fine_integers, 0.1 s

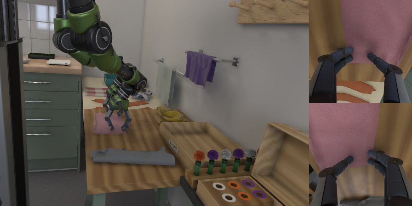R 321 130 20, 1 0 -100, 100 0 1, 33, tips 0 -26 146, 12 25 147, -12 24 147. L 319 330 19, 1 0 -100, -100 0 -1, 33, tips 0 25 146, 12 -24 146, -12 -25 147. Camera 199 -919 455, 25 93 -28, 97 -23 10
32074,12999,1955,22140,22113,131,3317,0,-2557,14573,1151,2497,14681,-1152,2443,14699,31913,33014,1906,-22155,22147,-148,3274,0,2532,14552,1151,-2413,14607,-1151,-2490,14677

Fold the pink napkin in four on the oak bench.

32061,13057,1843,22140,22113,132,3294,0,-2577,14568,1152,2558,14678,-1152,2429,14703,31914,32980,1824,-22156,22147,-149,3311,0,2561,14559,1152,-2450,14616,-1151,-2562,14695
